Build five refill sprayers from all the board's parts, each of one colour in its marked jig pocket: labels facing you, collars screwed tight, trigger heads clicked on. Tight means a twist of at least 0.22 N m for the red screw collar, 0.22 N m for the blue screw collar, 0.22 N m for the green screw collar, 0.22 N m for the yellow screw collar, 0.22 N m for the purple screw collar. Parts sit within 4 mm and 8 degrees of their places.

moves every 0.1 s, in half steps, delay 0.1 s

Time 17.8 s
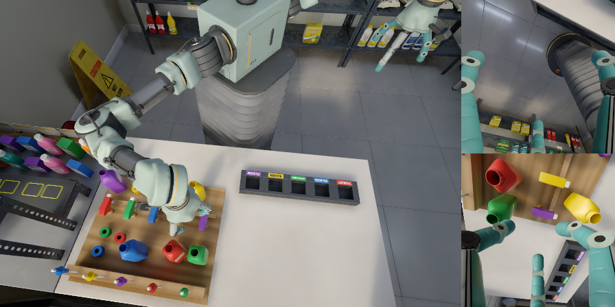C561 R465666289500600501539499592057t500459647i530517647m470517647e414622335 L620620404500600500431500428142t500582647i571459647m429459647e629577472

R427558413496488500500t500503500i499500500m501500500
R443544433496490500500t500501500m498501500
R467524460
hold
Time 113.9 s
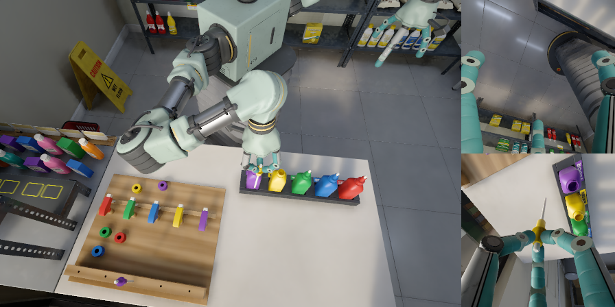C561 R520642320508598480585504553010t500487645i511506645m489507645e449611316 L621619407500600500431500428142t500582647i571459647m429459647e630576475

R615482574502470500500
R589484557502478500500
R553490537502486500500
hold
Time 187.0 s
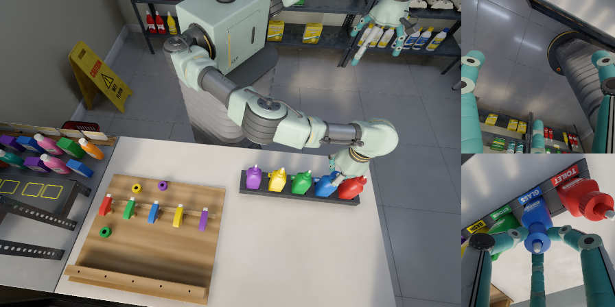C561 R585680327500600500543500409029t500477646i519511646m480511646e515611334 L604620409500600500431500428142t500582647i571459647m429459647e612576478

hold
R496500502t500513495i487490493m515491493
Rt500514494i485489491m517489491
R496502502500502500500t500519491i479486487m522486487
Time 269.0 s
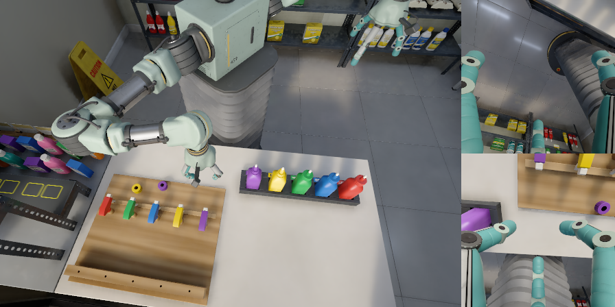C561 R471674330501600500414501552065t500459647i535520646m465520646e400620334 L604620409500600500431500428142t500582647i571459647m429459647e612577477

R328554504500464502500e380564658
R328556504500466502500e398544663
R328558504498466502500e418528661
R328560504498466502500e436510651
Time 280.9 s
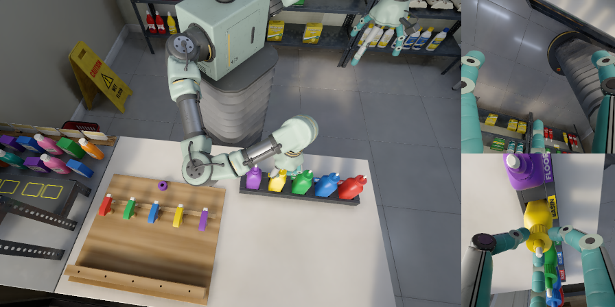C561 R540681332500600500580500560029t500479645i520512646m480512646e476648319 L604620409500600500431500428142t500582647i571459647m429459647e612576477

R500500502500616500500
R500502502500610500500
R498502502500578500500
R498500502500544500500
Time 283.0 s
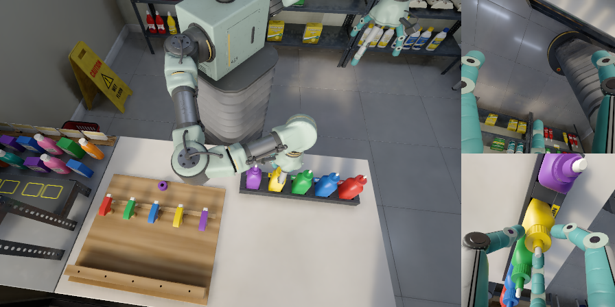C561 R540682333499600500519500598041t500471646i525514646m475514646e472630315 L604620409500600500431500428142t500582647i571459647m429459647e612576478

R498496502500348500500
R498496502500348500500
R498496502500348498500
R498496502500348498500
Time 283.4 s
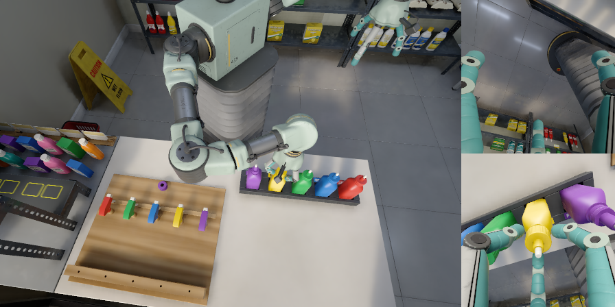C561 R540682333499600500438500578042t500471647i525514646m475514646e472624315 L604620409500600500431500428142t500582647i571459647m429459647e612576478

R498496502500348500500
R500496500500348500500
R500498502500346500500
R500498502502346500500
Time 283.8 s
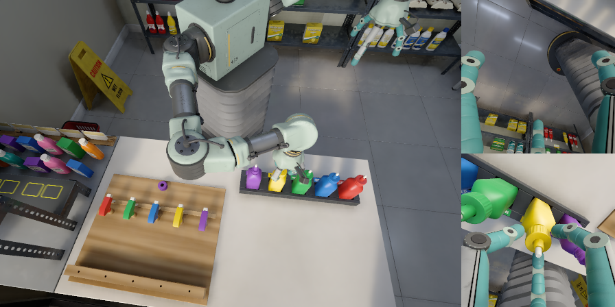C561 R540682332500600500400500505042t500471647i525514646m475514646e472618315 L604620409500600500431500428142t500582647i571459647m429459647e612576478

R498498502500346500500
R498496502500348500500
R498496502500348500500
R498496502500348500500
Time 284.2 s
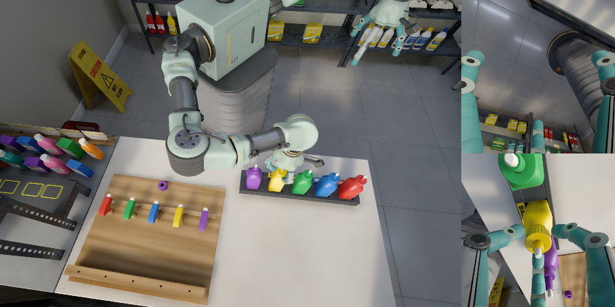C561 R540682332500600500431500427042t500471647i525514646m475514646e472613315 L604620409500600500431500428142t500582647i571459647m429459647e612576478

R498498502500348500500
R498498502500348500500
R500498502500354500500
R500496502502394500500
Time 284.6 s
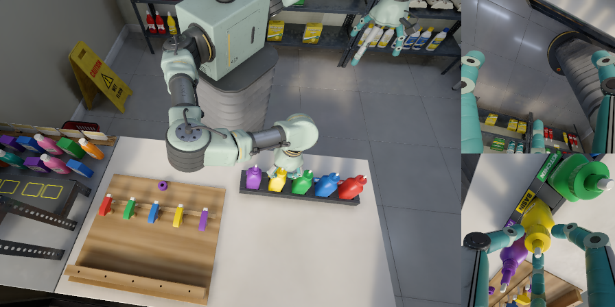C561 R540682333500600500510500400042t500471647i525514646m475514646e473609316 L604620409500600500431500428142t500582647i571459647m429459647e612576478

R498496500500440500500
hold
hold
R498498502500500500500
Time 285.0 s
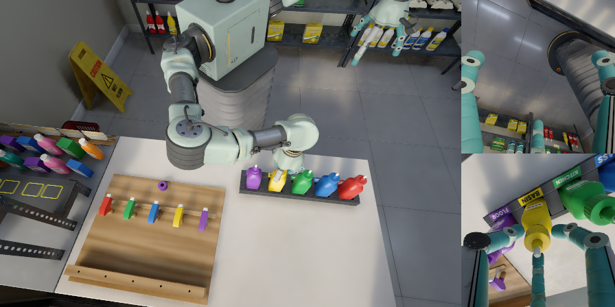C561 R540681332500600500545500411042t500471647i525514646m475514646e473606316 L604620409500600500431500428142t500582647i571459647m429459647e612576478

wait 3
R498498502
hold
hold
R498498502500502500500t500506500i496498501m503498501
R498498502500504500500
R498498502500506500500t500506499i496498500m504498500
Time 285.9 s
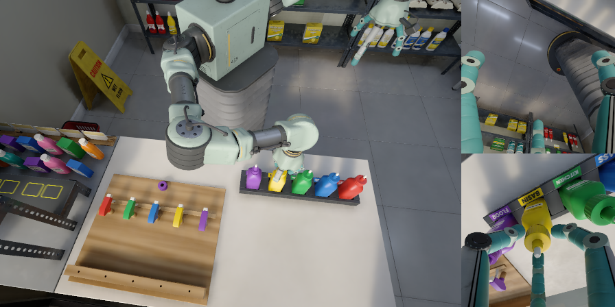C561 R540682332500600500544500410039t500473647i524514647m476514647e473607316 L604620409500600500431500428142t500582647i571459647m429459647e612576478

R498498502500508500500t500504500i495497500m505497500
R498498502500510500500t500506498i492495497m508495497
R498498502500510500500t500514494i482490491m517490491
R498500502500528500500t500521489i474486484m525485484
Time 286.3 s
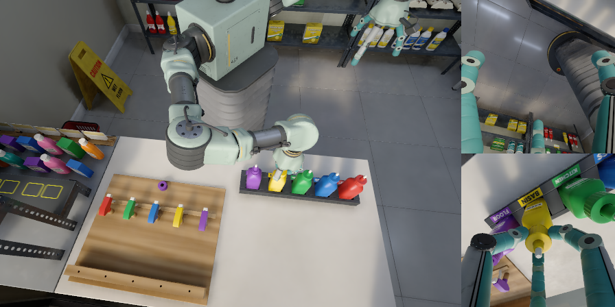C561 R540682333500600500540500408031t500477647i521511647m479512647e473607316 L604620409500600500431500428142t500582647i571459647m429459647e612576478

R498500502500560500500t500519490i476487485m523486486
R498500502500590500500t500520490i475486484m524486485
R498500502500608500500i474486484m524485485
R498500502498616500500
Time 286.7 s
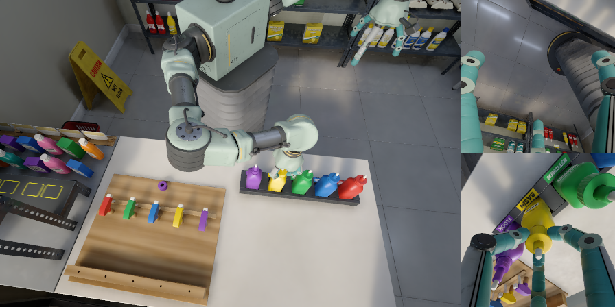C561 R540682333500600500508500400028t500479646i520511646m481512646e473608316 L604620409500600500431500428142t500582647i571459647m429459647e612576478

R498500502498618500500
R498500502500618500500
R498500502500618500500
R498502502500618500500
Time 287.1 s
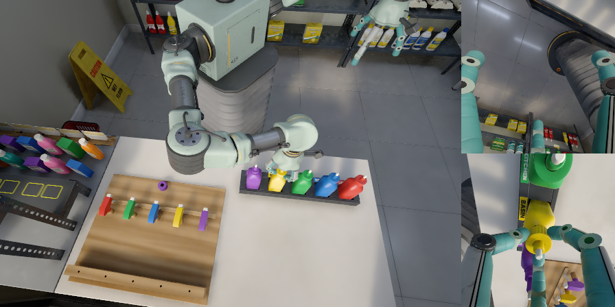C561 R540682333500600500445500416028t500479646i520510646m481512646e473611315 L604620409500600500431500428142t500582647i571459647m429459647e612576478

R498502502500618500500
R498502502500618500500i474487484m523484485
R498500502500618500500
R498500502500618500500
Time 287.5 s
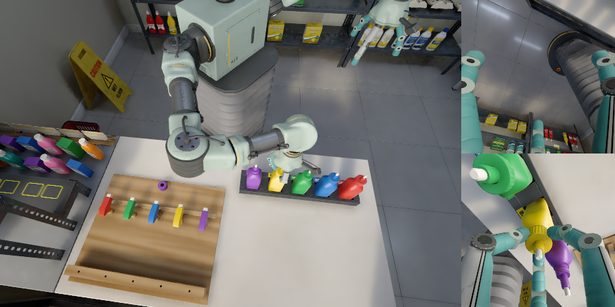C561 R540682333500600500405500468028t500479646i520511646m481512646e472615315 L604620409500600500431500428142t500582647i571459647m429459647e612576478

R498502502500618500500
R498502502500618502500
R498500502500618502500
R498500502500618502500
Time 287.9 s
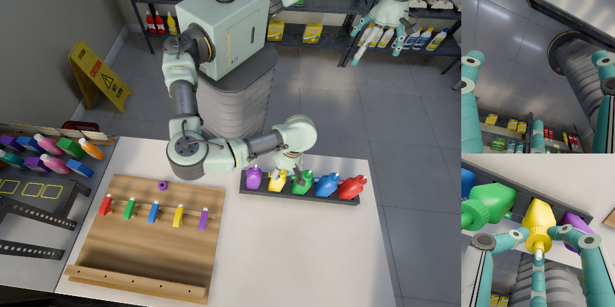C561 R540682332500600500406500533028t500479646i520511646m481512646e472619315 L604620409500600500431500428142t500582647i571459647m429459647e612576477

R498500502500618500500
R498502502500618500500
R498502502500618500500
R498500502500618500500
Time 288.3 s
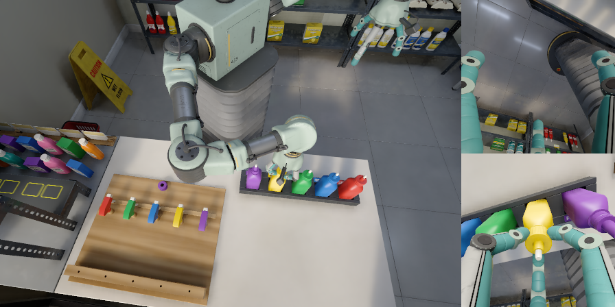C561 R540683332500600500446500584028t500479646i520511646m481512646e472623315 L604620409500600500431500428142t500582647i571459647m429459647e612576477

R498500502500618500500i474488485m523483486
R500502502500618500500
R500502504500616502500
R500502504500616502500
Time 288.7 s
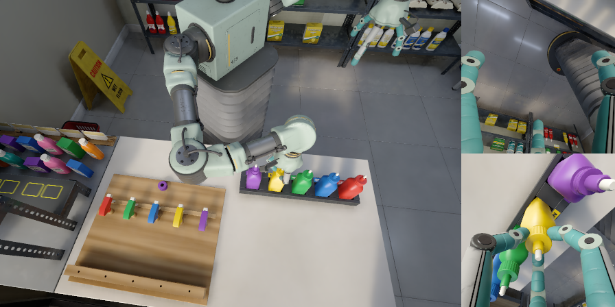C561 R540683332500600500510500600028t500479646i519511646m480511646e472627315 L604620409500600500431500428142t500582647i571459647m429459647e612576477

R500500502500618500500
R500500502500618500500
R500502502500618500500
R498502502500618500500
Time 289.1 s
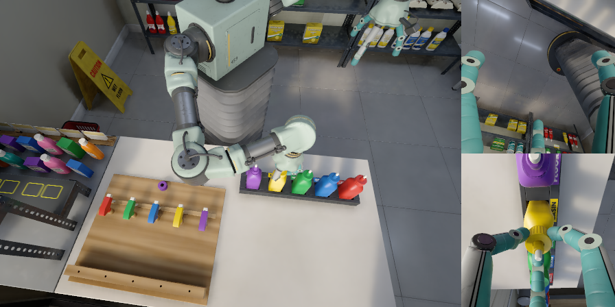C561 R540683332500600500574500567028t500479646i519511646m480511646e472633315 L604620409500600500431500428142t500582647i571459647m429459647e612576477

R498502502500618500500
R498502502500618500500
R500502502500618500500
R500502502500612500500
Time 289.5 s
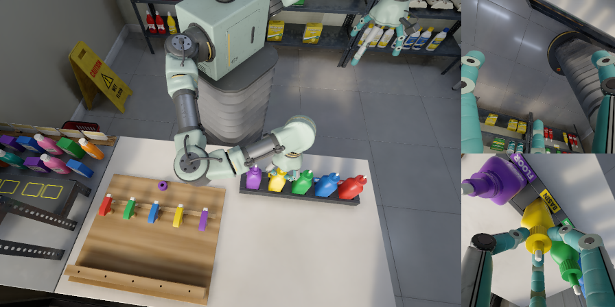C561 R540683333500600500599500515028t500479646i519511646m480511646e473637316 L604620409500600500431500428142t500582647i571459647m429459647e612576477

R500502502500580500500
R500502502500544500500
hold
hold
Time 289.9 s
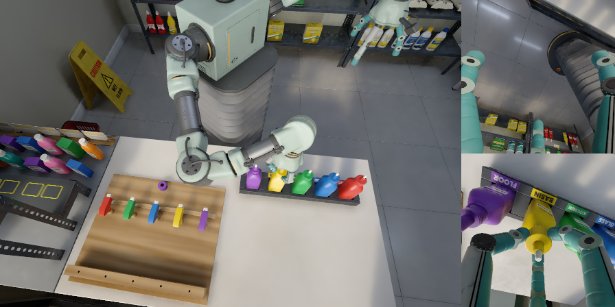C561 R540683333500600500596500472028t500479646i519511646m480511646e473641317 L604620409500600500431500428142t500582647i571459647m429459647e612576477

hold
hold
R498498502500500500500
hold
hold
hold
R498498502500500500500
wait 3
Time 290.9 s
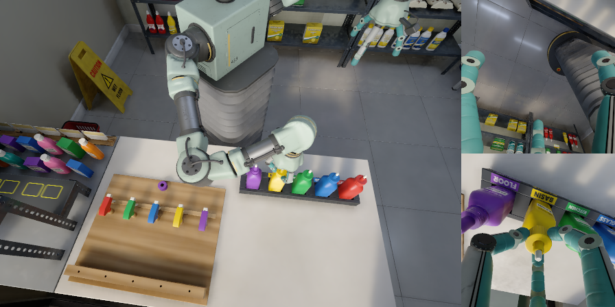C561 R540683333500600500596500471028t500479646i519511646m480511646e473641317 L604620409500600500431500428142t500582647i571459647m429459647e612576477

R500500502500496500500t500514494i482490491m517489491
R500502502500492500500t500504498i494497498m505496498
R500502502500480500500t500499500i501500500m499500500
R500502502500464500500t500498500i502501500m498501500
R500500500500428500500t500497500i503502500m498502500
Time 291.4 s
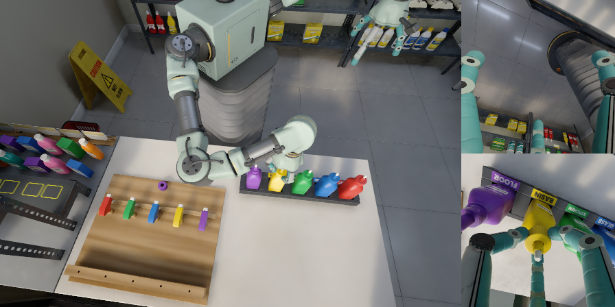C561 R540683333500600500597500477032t500477646i520512646m478511646e474640317 L604620409500600500431500428142t500582647i571459647m429459647e612576477

R498500500500392500500t500497500i503502500m498502500
R498496500500364500500m499502500
R498496502500352500500
R498494502500348500500t500498500i501500500m499501500
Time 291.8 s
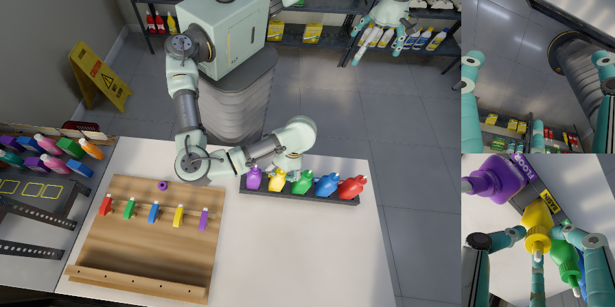C561 R540683332499600500594501535038t500473646i523514646m476513646e473636316 L604620409500600500431500428142t500582647i571459647m429459647e612576477

R498496502500348500500i501500500
R498496502500348500500
R498496502502348500500i501501500
R498496502502348500500
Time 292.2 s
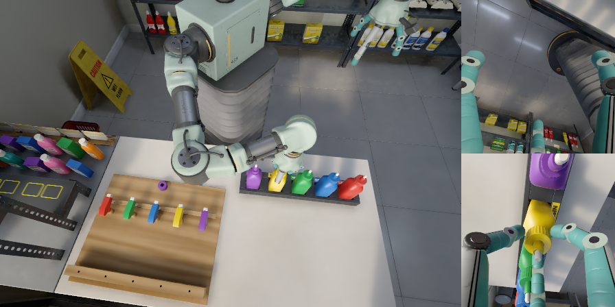C561 R540683333499600500535501594041t500472646i524514646m475514646e473629315 L604620409500600500431500428142t500582647i571459647m429459647e612576478

R498496502502348500500
R498496502500348500500
R498496502500348500500
R498496502500348500500
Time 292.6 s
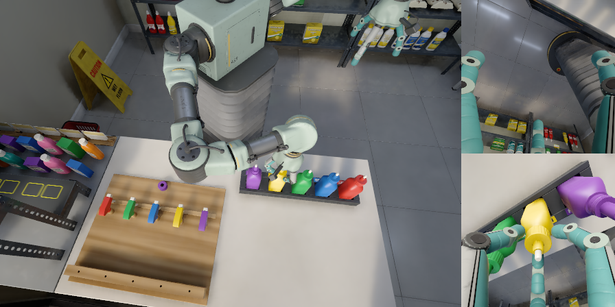C561 R540683333499600500452500588041t500472646i525515646m475514646e472623315 L604620409500600500431500428142t500582647i571459647m429459647e612576478

R500496502500346500500
R500496502500346500500
R500496502500348500500
R498496502502348500500
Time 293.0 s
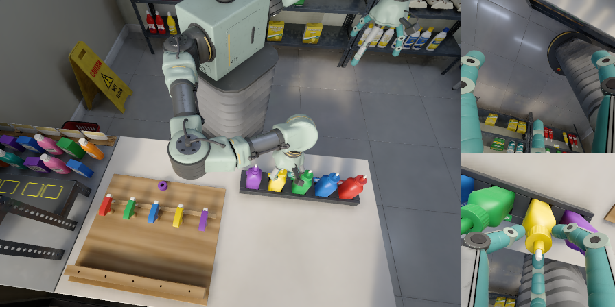C561 R540683333499600499402500521041t500472646i525515646m475514646e473618315 L604620409500600500431500428142t500582647i571459647m429459647e612576478

R498496502502348500500
R498494502502348500500
R498494502500348500500
R498496502500348500500
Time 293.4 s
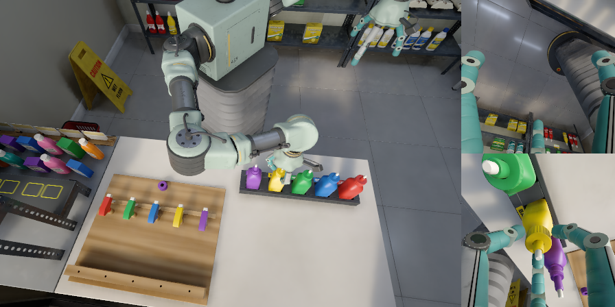C561 R540682333500600500427500432041t500472646i525515646m475514646e473611315 L604620409500600500431500428142t500582647i571459647m429459647e612576478

R498496502500346500500
R498498502500346500500
R498496500500346500500
R498496500500348500500
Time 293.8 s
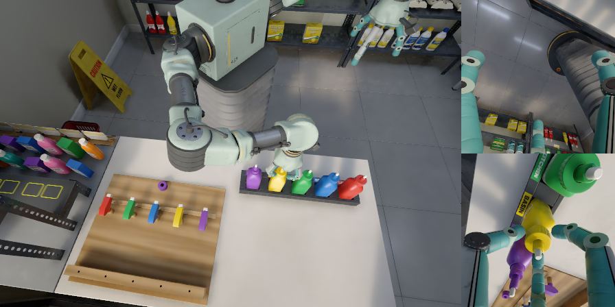C561 R540682333500600500493500400041t500472646i525515646m475514646e473608316 L604620409500600500431500428142t500582647i571459647m429459647e612576478

R498496502500356500500
R498496502500396500500
R498496502500442500500
hold
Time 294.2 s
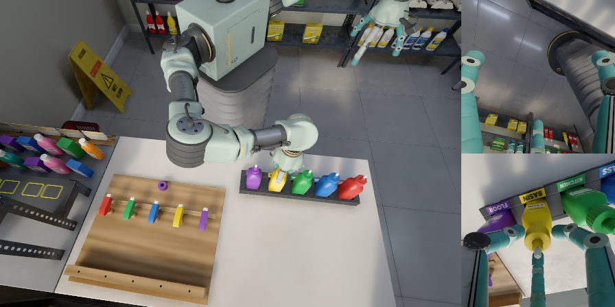C561 R540682332500600499562499421041t500472646i525515646m475514646e474605316 L604620409500600500431500428142t500582647i571459647m429459647e612576478

hold
hold
R500498502500500500500
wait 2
R498498502500502500500t500504500i496498500m504498500
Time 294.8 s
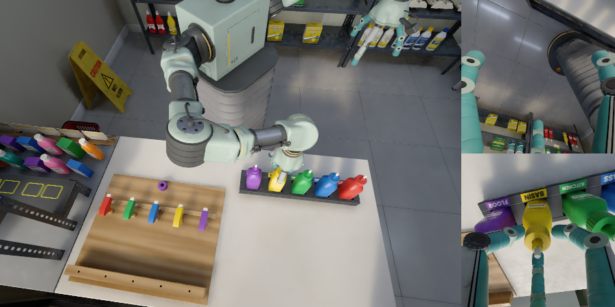C561 R540682332500600500566500425041t500472646i525515646m475514646e474604316 L604620409500600500431500428142t500582647i571459647m429459647e612576478

R498498502500504500500
R498498502500506500500i496497500
R498496502500508500500t500504500i496497500m504498500
R498496502500510500500t500502499i497498499m504498499
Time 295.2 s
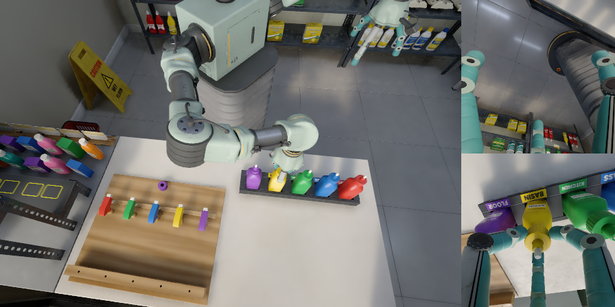C561 R540682333500600500564500423034t500475646i521512646m479512646e474604316 L604620409500600500431500428142t500582647i571459647m429459647e612576478

R498498502500510500500t500509497i489494495m512493495
R498502502500528500500t500514493i482490490m518489490
R498504502500560500500t500515494i482490490m518489490
R498504502500590500500i482490490
